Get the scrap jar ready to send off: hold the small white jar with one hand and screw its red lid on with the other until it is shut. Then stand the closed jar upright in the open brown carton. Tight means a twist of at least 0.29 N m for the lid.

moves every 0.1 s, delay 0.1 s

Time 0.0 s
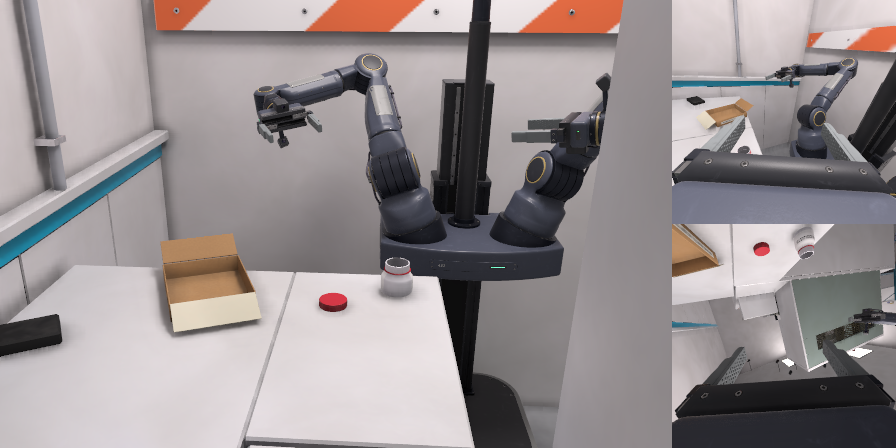C522 R477581596537517409593486535110e524556683 L592568543415513552552496586110e672540582

hold
R500502497500500503500 L500501500
R498505491501501508500 L498503500499500499500
R496512481503502516500 L495507499499500498500
R494518471504502524500 L492510498498499497500
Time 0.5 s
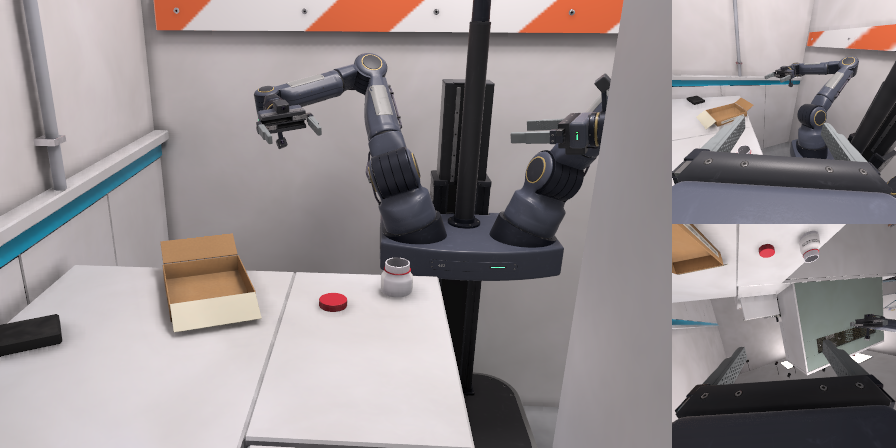C522 R476583592534522409594496534110e523555682 L591570543416514552552497586110e672540581

R493524463506501530500 L490514497497499496500
R491528458508499535496 L488517498496499495500
R491530455511497537500e485485480 L485520497496499494500
R491530453513495537500 L483523496496499493500
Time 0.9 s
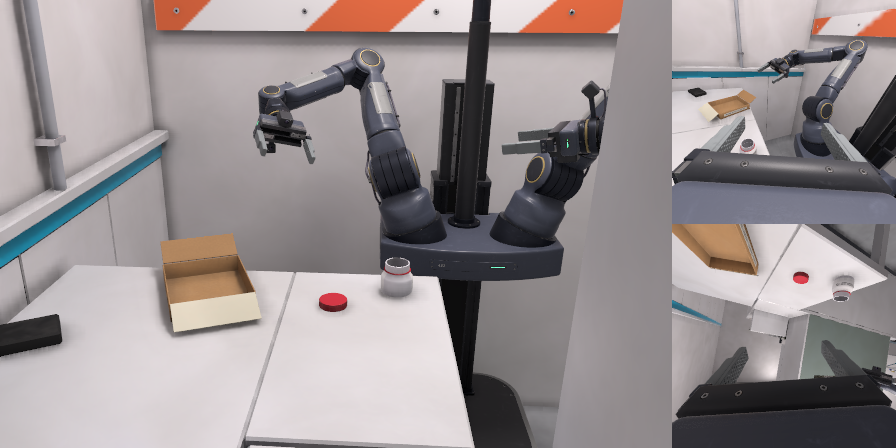C522 R473593578522541412589529536106e520552678 L586575542416521550550497586110e671540580

R492530455514492535500 L481525496496499493500
R494529459514489534495 L481526495495498493500
R497526463514486532500 L481525496495498493500
R501524467515483531500 L482525496495499493500
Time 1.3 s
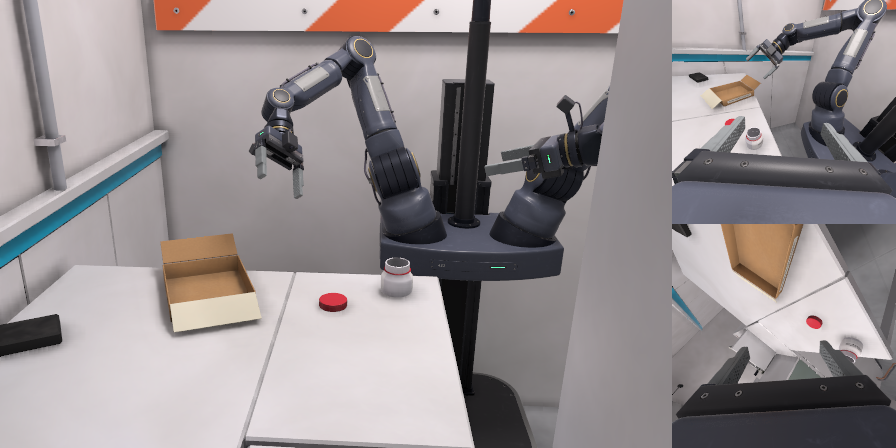C522 R469605560506564424561558554101e513544665 L578586540418532547549498587110e668541575

R504523470515480529500 L482525496496499493500
R506521473515478527495 L483525496496499494500
R508520476514476525500 L483525497496498494500
R510519479514474523497 L483526497496498495500
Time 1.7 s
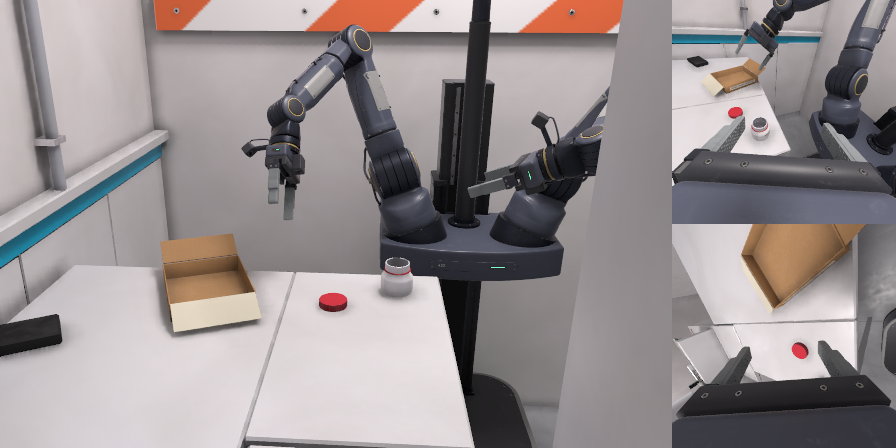C522 R471616546496581442510558581096e509534642 L570598538421543543547498588110e663543569

R511518481514472521500 L483526497497499495500
R513517482515470519500 L483526497497499496500
R514516483515469518500 L483526496497499496500
R515515485514469516495 L484525497498499497500
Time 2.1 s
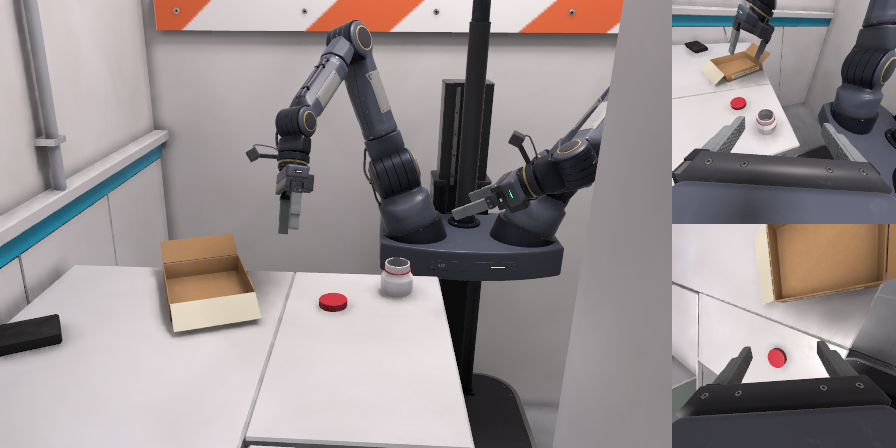C522 R476623538493591458460536584093e509532626 L562609536423550540546499589110e658546563

R515515486513468514500 L485525497498499497500
R517515487513466512500 L485526497498499498500
R517513488512466510500 L485526497499498499500
R518513489512466509497 L485526498499499499500
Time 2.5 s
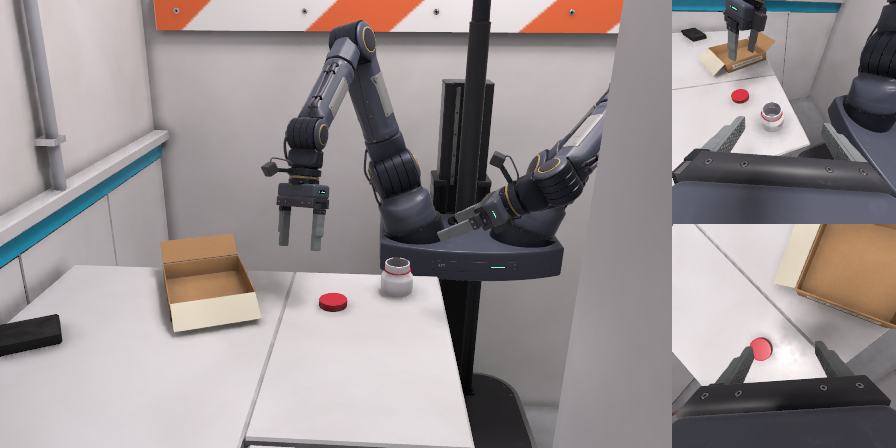C522 R482629532493596472421512560088e510531611 L556620534424553538544499590110e653550556

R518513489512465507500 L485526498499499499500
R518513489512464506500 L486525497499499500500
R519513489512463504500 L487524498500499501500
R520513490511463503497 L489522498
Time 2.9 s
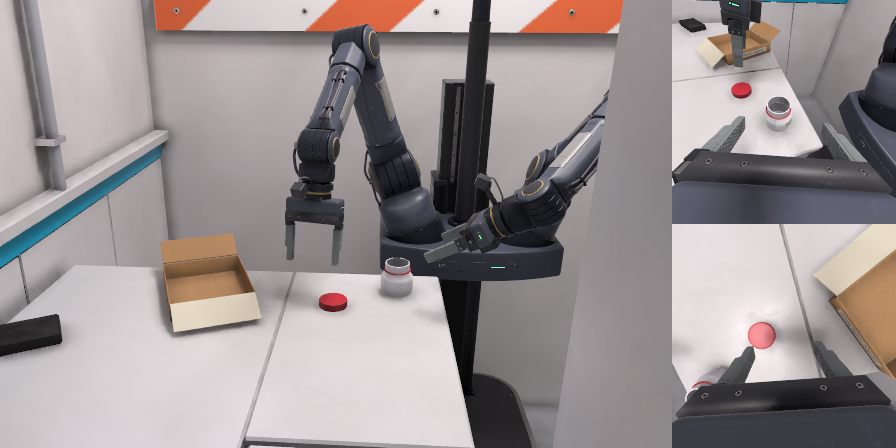C522 R490635528495599486401497514085e512534598 L550630533424553537543500590110e648556550

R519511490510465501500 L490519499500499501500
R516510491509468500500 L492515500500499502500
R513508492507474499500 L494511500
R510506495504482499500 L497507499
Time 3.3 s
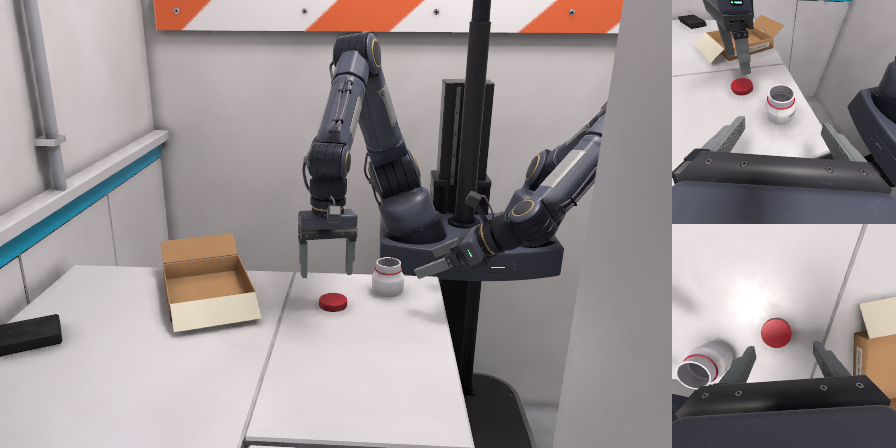C522 R496639524498600497404498473082e512536590 L546637533423552537543500590110e646560546

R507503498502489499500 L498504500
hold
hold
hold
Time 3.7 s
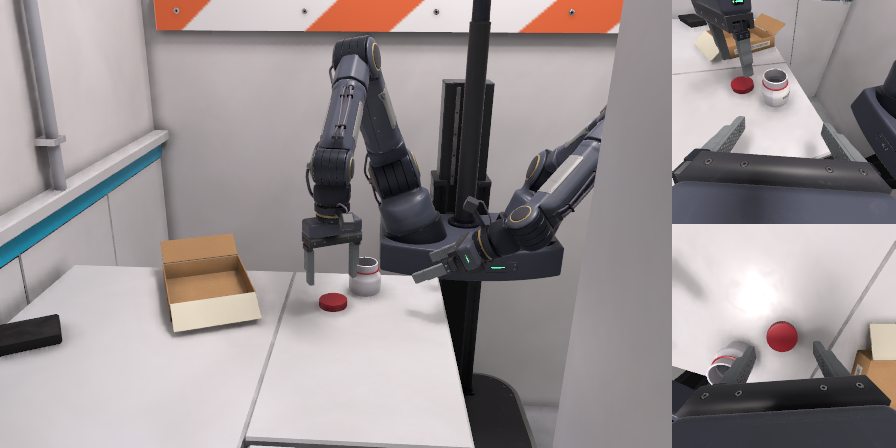C522 R498641523500600500408500460082e511538587 L545639532423552536543500590110e645562545

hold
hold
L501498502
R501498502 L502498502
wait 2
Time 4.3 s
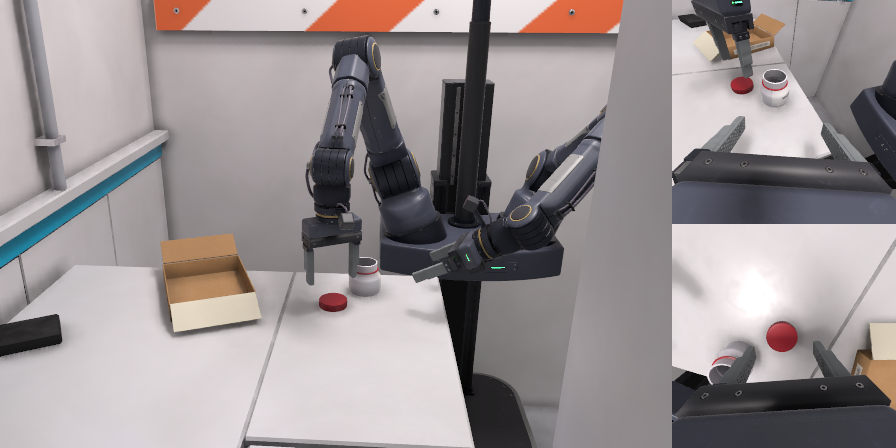C522 R498641523500600500408500460082e511538587 L546638533423552536543500591110e645562545

hold
R501500500500494500500 L495501502500500501500
R501502500499487500500 L490502503501500501500
R501504501499478500500 L481505505501500502500
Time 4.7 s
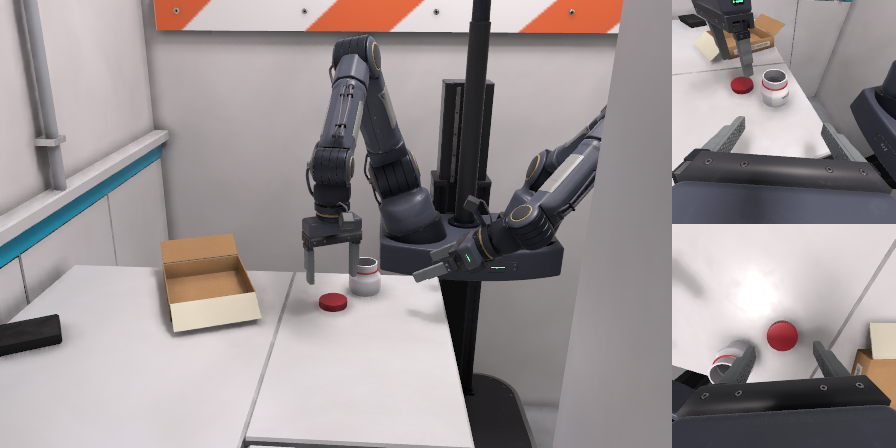C522 R498641523500600500410500456082e511538587 L545639533422551536543500590110e644563544

R501504502500471500497 L475507506501500502497
R501505501500465500500 L467509508501500503500
R501507500500462500500e496504495 L461510509502500504494
R501509501500462500500 L458512510502500504500
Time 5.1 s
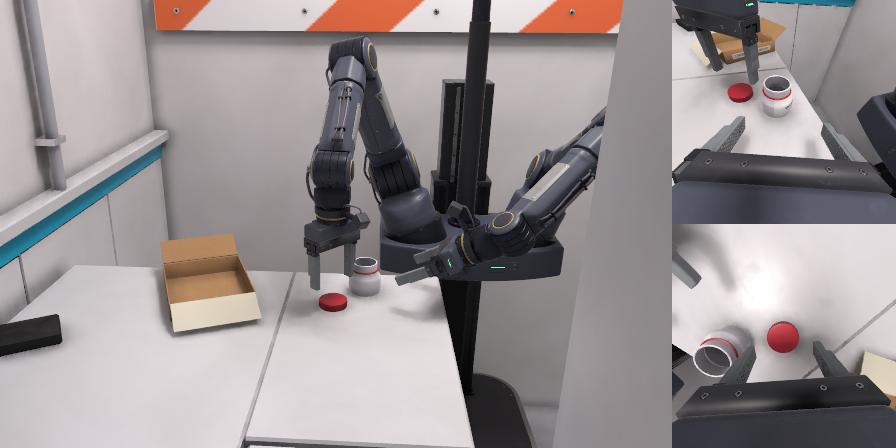C522 R498643523500600500432500427080e509539587 L535641535421549537543500590110e639567541

R502510501500462500500 L458513511502499504492
R501515502500469500500 L465512511501499504500
R502521501500475501495 L472511511501499504491e484525491
R502520501500486501500 L482508508
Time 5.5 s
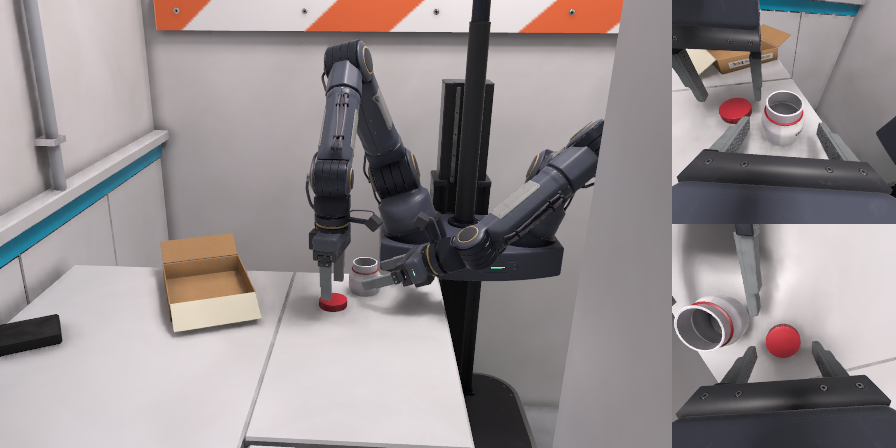C522 R498649523501600500480500402074e506542584 L517647540418543539543500590090e626579536

R501515500 L489506506501500502500
R501508501
R501503501500500500477 L499500502500500501472
hold
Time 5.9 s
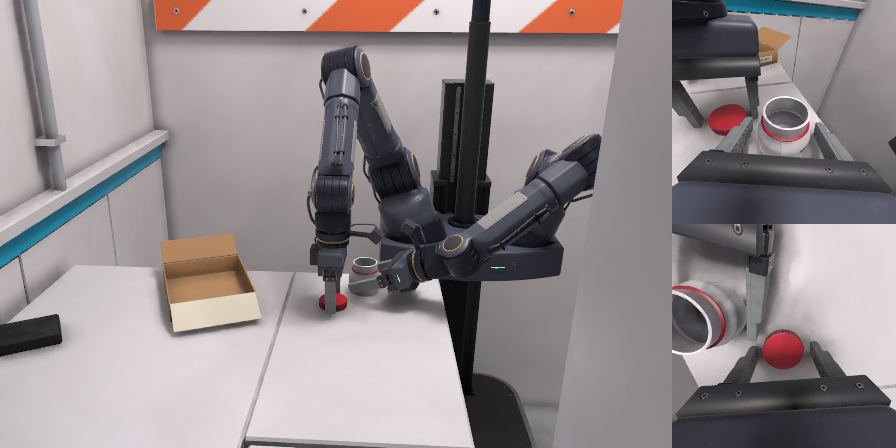C522 R498655523500600500489500401067e506543581 L512650541417540539543500590081e625582535

L500499501
hold
hold
R501499501499501500492
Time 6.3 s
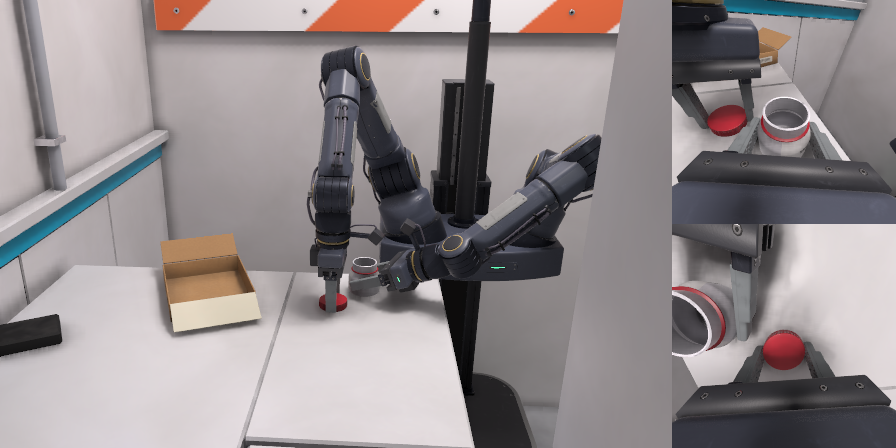C522 R498655523500600500489500401056e505543581 L512650541417540539542500591067e624582535

L501500501500500500490
R501499501500500500500
hold
hold
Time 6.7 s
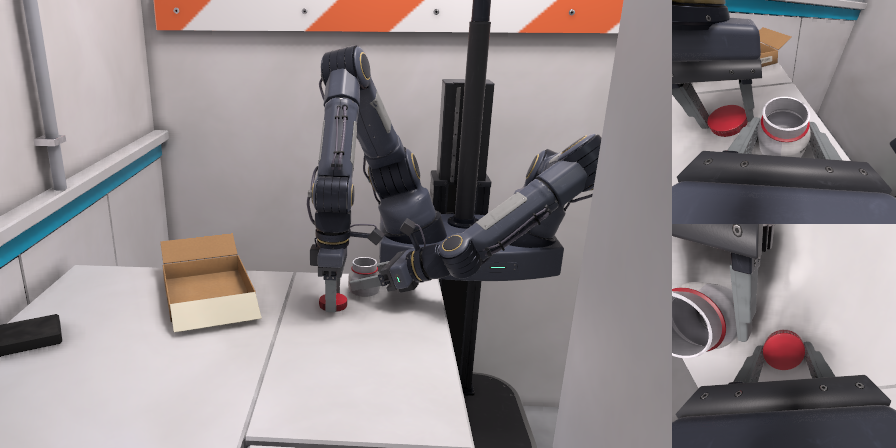C522 R498655523500600500488500401056e505543581 L512650541417540539542500591066e624582535

hold
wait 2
R501493501500498500500
R502484502500496500500
R503472503499493500500
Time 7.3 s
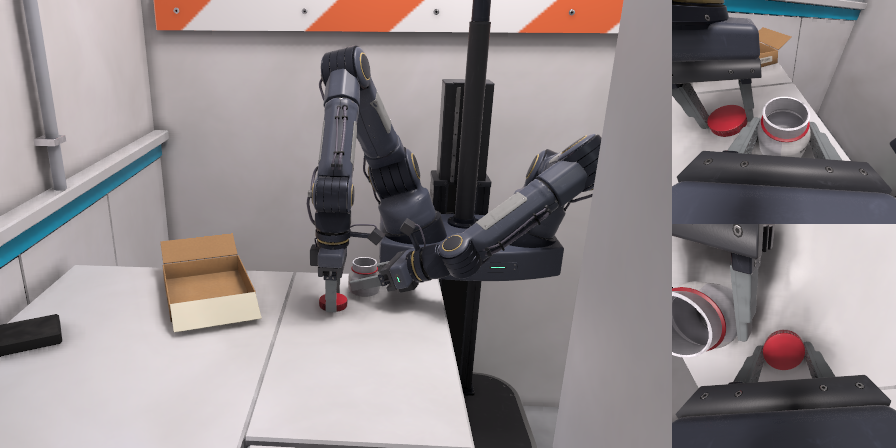C522 R498654523500600500489500401056e505543582 L512650541417540539542500591066e624582535

R505463504499490501500
R509455509500483501500
R514453514501476500500
R519463520501470500500
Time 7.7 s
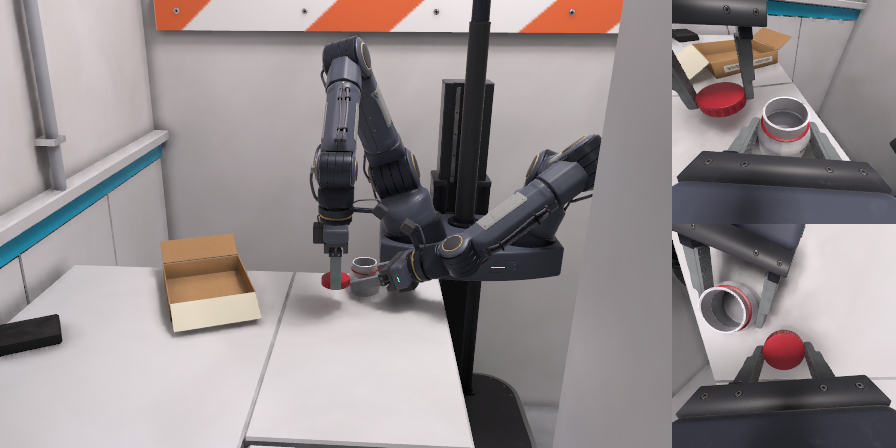C522 R500640525500600499504499400056e506538591 L512650541417540539542500591066e624582535

R524477524500467500500
R526489527500466500500
R525497525500469500500
R520506520501475500500
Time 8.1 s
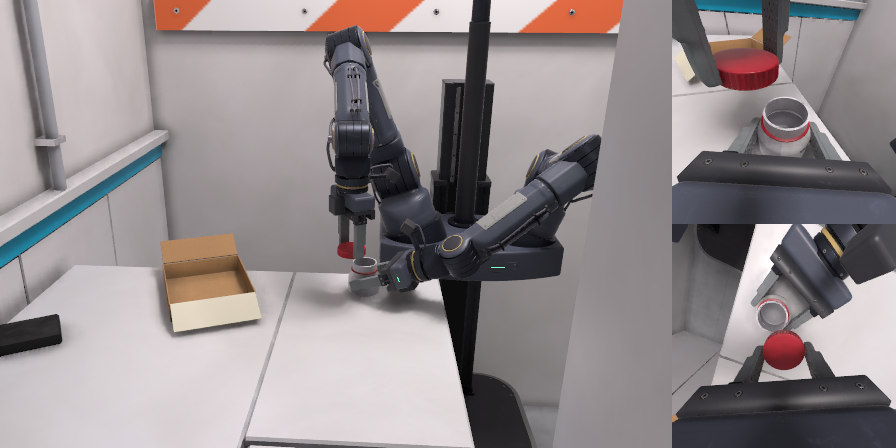C522 R509629534500600499548499412056e507534604 L512650541417540539542500591066e624582535

R515512515501483500500
R509515509500490500500
R504514504
R501508502
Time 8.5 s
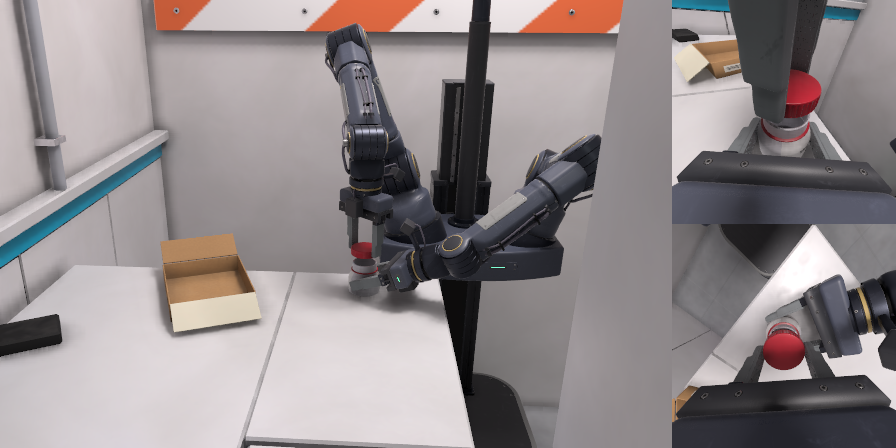C522 R515633540500600500570500428056e508533606 L512650541417540539542500591066e624582535

R501502501500500500500
R501499501
hold
hold
R500501500
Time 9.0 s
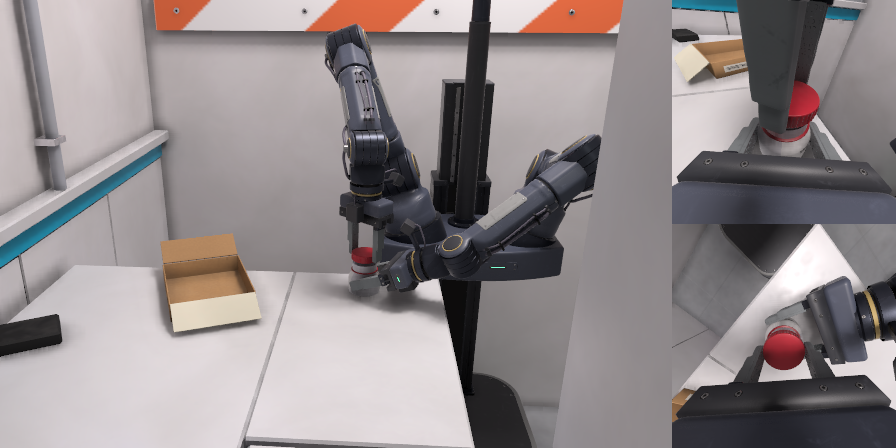C522 R515636540500600500570500429056e507533605 L512650541417540539542500591066e624582535

R500503500
R500504500
R501505501
R501505501
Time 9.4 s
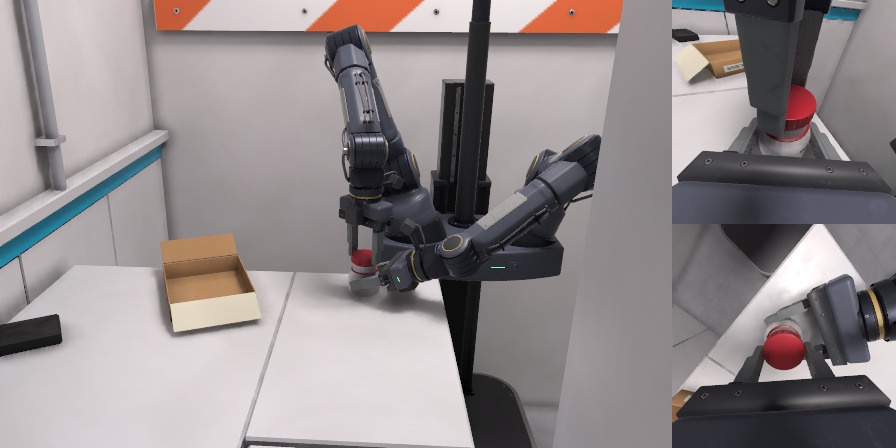C522 R515637540500600500570500429056e507534604 L512650541417540539542500591066e624582535

R501505501
R501505501
R501505501
R501505501
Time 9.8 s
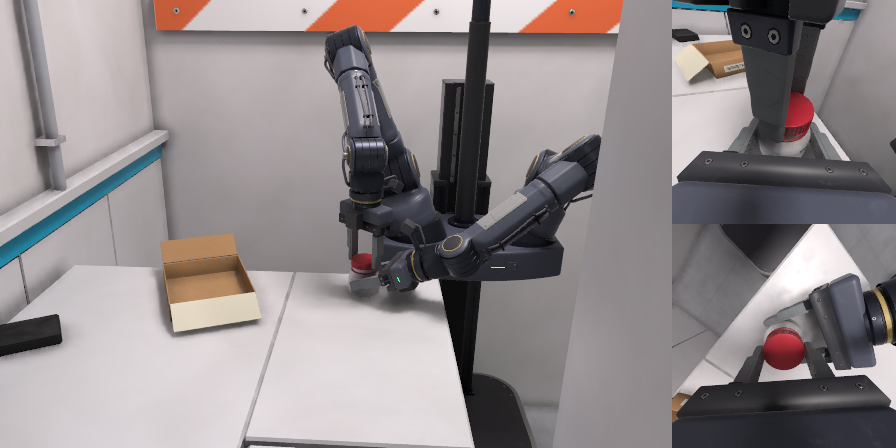C522 R515640540500600500570500429056e507534603 L512650541417540539542500591066e624582535

R501499501 L501499501
hold
hold
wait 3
R501499501500501500500
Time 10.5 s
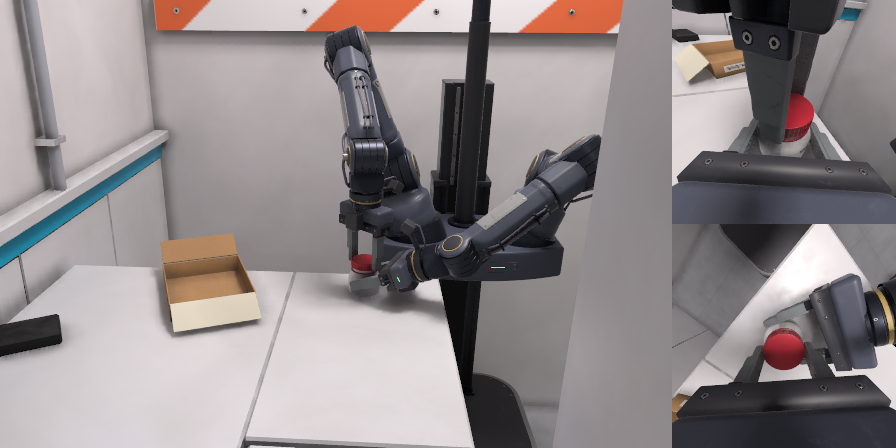C522 R515640540500600500570500429056e507534603 L512650541417540539542500591066e624582535

R501500500500509500500
R500500500500521500500
R500501500500534500500
R501501501499544500500
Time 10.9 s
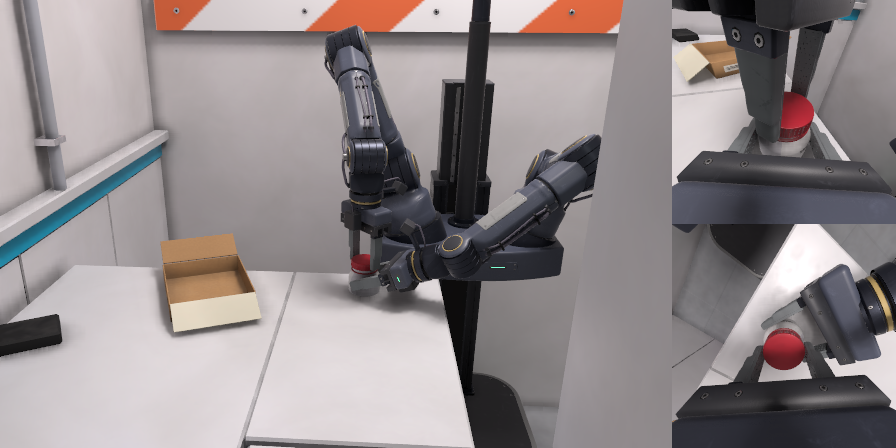C522 R515640540500600500556500417056e507534602 L512650541417540539542500591066e624582535

R501501501499549500500
R501500501500550500500
R501500500500550500500
R501500500499550500500
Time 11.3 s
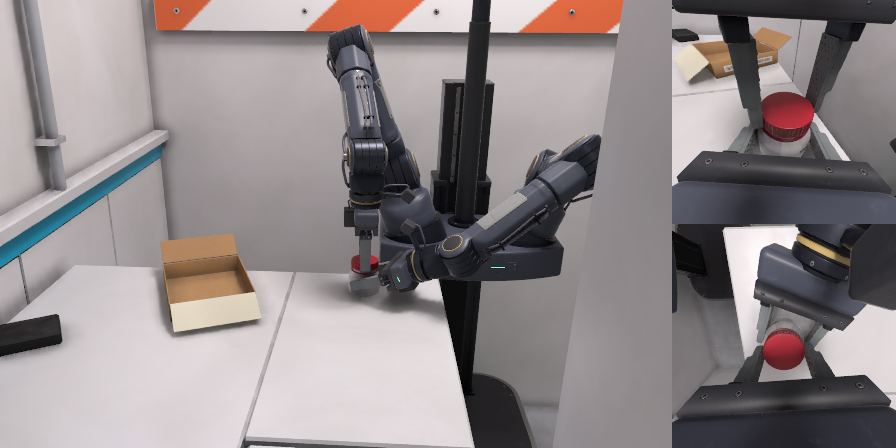C522 R515640540500600500491500400056e509534602 L512650541417540539542500591066e624582535

R501500500499551500500
R501500500499550500500
R500501500499551500500
R500500500499551500500
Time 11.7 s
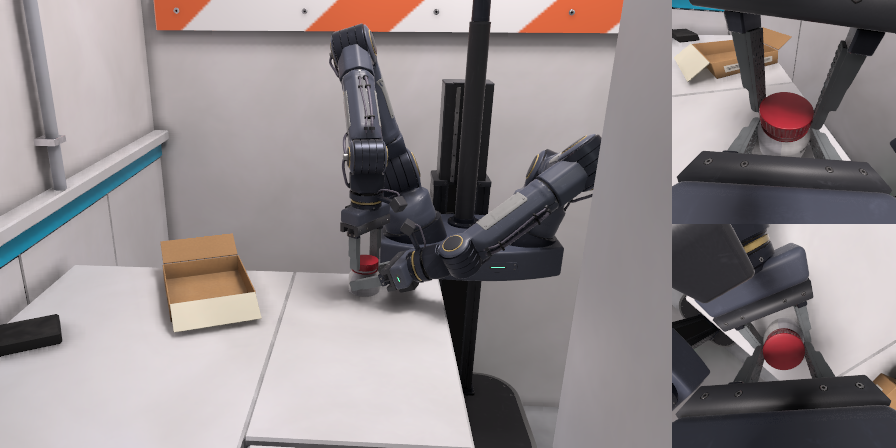C522 R515640540500600500429500430056e510533602 L512650541417540539542500591066e624582535

R500500500499552500500
R500500500499550500500
R500500500499551500500
R500500500499551500500
